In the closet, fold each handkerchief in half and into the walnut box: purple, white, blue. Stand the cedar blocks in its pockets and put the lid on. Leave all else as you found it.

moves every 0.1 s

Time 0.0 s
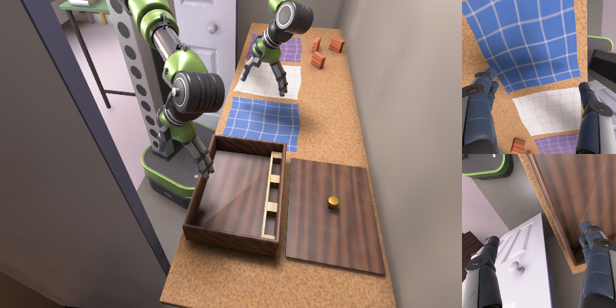C548 R473626363500600500585500447126t500425646i512574647m488574647e449547429 L529626446500600500415500553126t500575645i512426647m488426647e510539511

R500499502 L499499502
L499499502 B502501505
B508503517
B516506534
B523509549
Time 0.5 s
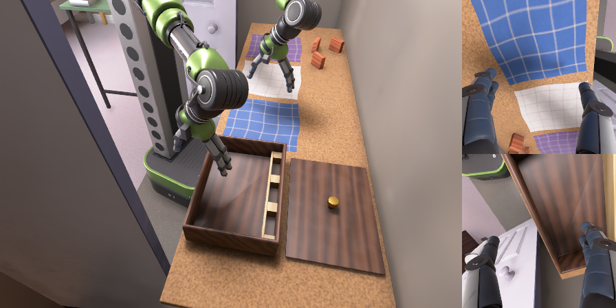C548 R488625365501600500588500453126t500425646i512574647m488574647e458547429 L538625452500600501412500547126t500575645i512426647m488426647e515538513

R504499501 B528511561
B530513568
B531513569
B529512565
B525510557
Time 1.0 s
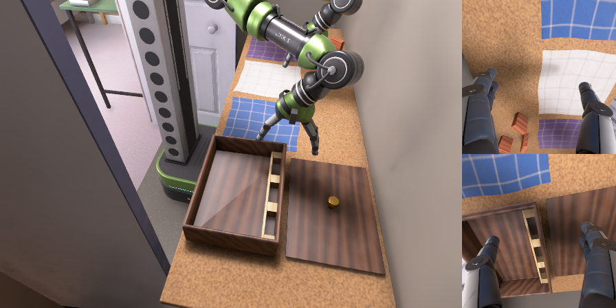C548 R544626380499600500597501476126t500425646i512574647m488574647e498547434 L572626476499600500403499524126t500575645i512426647m488426647e533539530

B519508544
B513505528
B505502512
hold
hold
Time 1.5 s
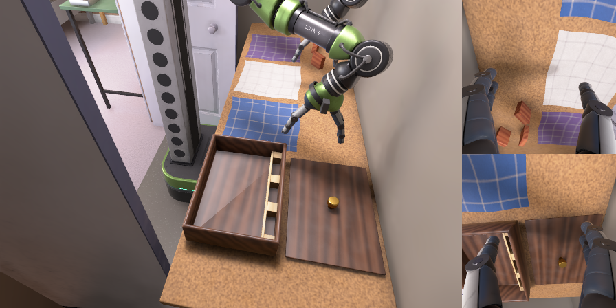C548 R558626387500600500598500482126t500425646i512574647m488574647e512548439 L580626485500600500402500517126t500575645i512426647m488426647e538539538

hold
hold
L502500503
hold
hold
